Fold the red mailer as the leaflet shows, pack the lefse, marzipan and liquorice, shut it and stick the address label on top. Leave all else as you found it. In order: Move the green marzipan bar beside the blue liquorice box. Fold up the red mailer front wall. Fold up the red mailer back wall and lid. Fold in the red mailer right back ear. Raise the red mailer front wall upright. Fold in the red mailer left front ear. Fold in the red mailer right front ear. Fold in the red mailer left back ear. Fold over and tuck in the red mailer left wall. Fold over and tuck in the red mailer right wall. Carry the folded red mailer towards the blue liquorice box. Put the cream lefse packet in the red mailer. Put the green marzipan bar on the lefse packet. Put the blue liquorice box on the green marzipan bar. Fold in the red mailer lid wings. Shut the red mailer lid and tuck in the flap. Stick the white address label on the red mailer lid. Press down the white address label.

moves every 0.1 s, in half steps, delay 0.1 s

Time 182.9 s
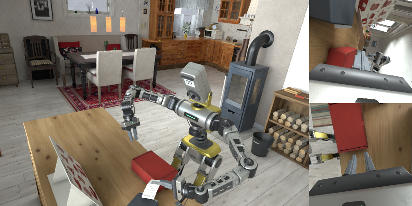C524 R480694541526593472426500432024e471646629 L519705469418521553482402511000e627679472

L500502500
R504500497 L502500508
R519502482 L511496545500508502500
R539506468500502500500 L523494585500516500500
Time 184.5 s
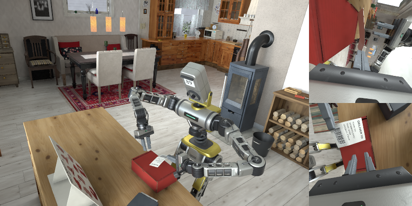C524 R501697524524593472424500435024e474644610 L532702516437521575486402516000e637676474

R522516475e509496472 L493516507
R543532449 L487532515
R551538439 L483540518
R546538444 L483540518
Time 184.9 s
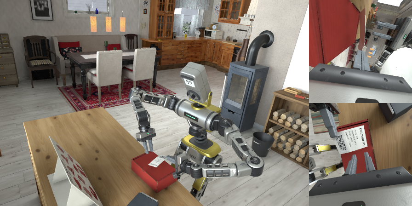C524 R506700519525593472424500435024e476643604 L530705518437521575486402516000e635678474

R530540466 L491538514
R510544488 L497538505
R500546500 L500534500
R498546502 L500526500
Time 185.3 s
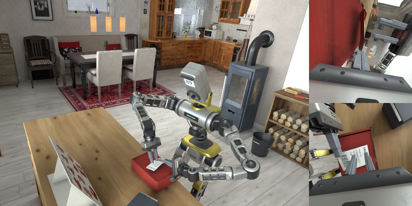C524 R512709511524593472424500435024e479647595 L528713520437521575486402516000e632682474

R500540500 L500518498
R500534500 L500510500
R500528500
R500522502 L500502500
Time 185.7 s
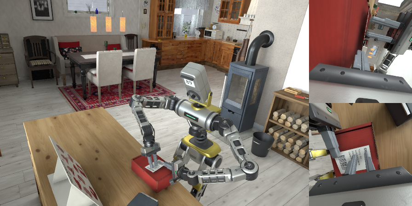C524 R512718511525593472424500435024e478652594 L528718520437521575487402516000e631685474

R500516500
R498514500
R498512500
hold
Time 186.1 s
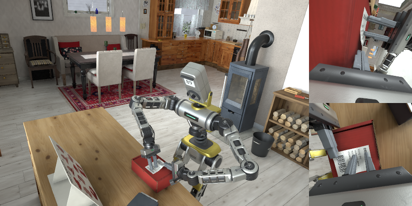C524 R512720511525592471424500435024e478653594 L528718520437521574486402516000e632685474

hold
L500490500500500502514
L502484498
L513486485
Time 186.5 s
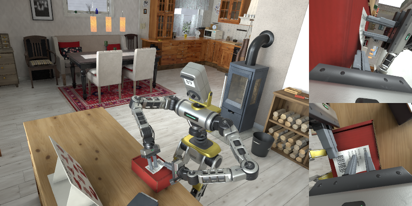C524 R512721511525593472424501435024e478653594 L528717521436521574486402516014e632684474

R500506500 L528496466502500500504
R500494500 L543494449e537478503
R507480503e502482502 L551484439500500500512
R532470516e502466510 L545466446
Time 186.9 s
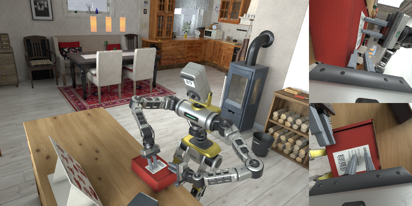C524 R512720511525593472424501435024e478653594 L535715512436521574486402515029e637681475

R555472532 L533450461500502500525
R552496535 L520440476500502500500
R535518524 L512436487500500500515
R519528513 L505446495
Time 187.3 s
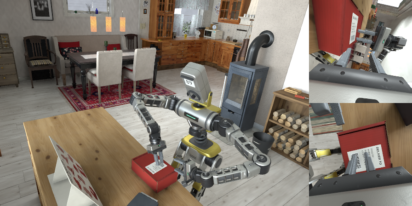C524 R522717517524593472424500435024e478647595 L542704505437521574486402516068e645675476

R509524504 L500462498
R500520500 L498480500
R500514500
R500516500
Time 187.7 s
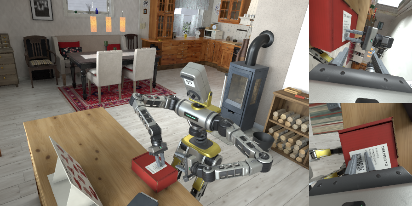C524 R523720518525593471424500435024e478649595 L542696505437521574486402516070e647672476

hold
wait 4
L499500496
hold
hold
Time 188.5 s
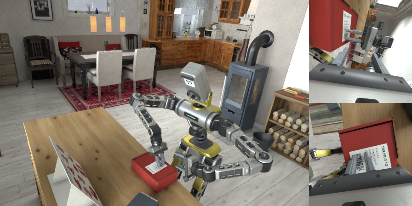C524 R523720518525592471424500435024e478649595 L542697504436521574487402516070e647672476

hold
R500498500
R498474500500500502518
R493436505
R483408518500500500519 L500500502
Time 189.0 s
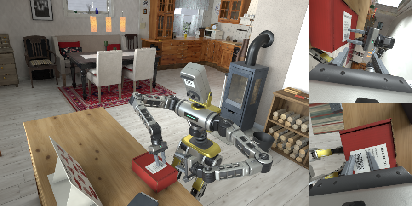C524 R523717518524593472424500435042e478648595 L542697504437521574487402516070e647673476

R467412539500500500500
R450428559500500500513
R440438569e483480589
R444446566e488484586
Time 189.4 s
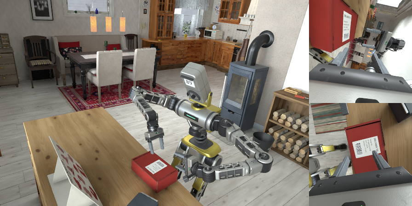C524 R515699528524593471424500435070e475641608 L542697504437521574487402516070e647672476

R465468541
R489490514
hold
hold
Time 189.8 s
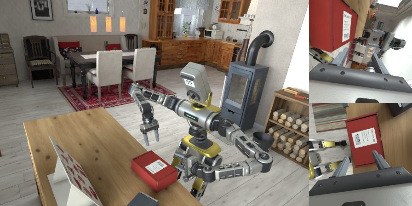C524 R509693535524593471424500435070e474639620 L542697504436521574487402516070e647672476

hold
hold
hold
hold
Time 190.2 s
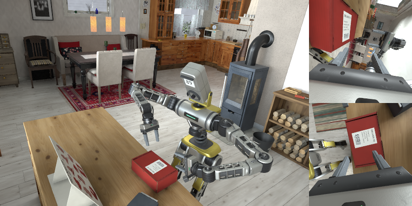C524 R509693535524593472424500435070e474639619 L542697504437521574487402516070e647672476

hold
hold
hold
hold
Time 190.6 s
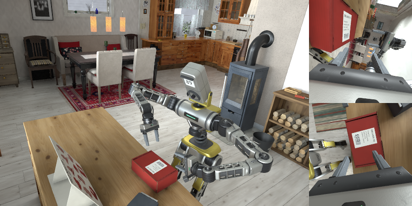C524 R509693535524593472424500435070e474639619 L542697504436521574487402516070e647672476

done
